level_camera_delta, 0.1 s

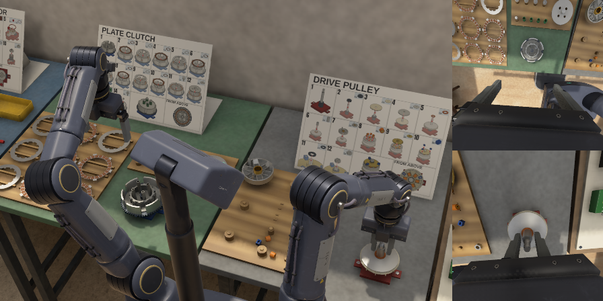R 321 1336 995, 0 100 0, 92 0 -38, 29. L -373 1076 1198, 0 100 0, 93 0 -37, 110. Base. Camera 1432, -4 70 72, 100 6 0

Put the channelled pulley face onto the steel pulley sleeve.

R500492500500500500505 L500500500500500500500 B500500500
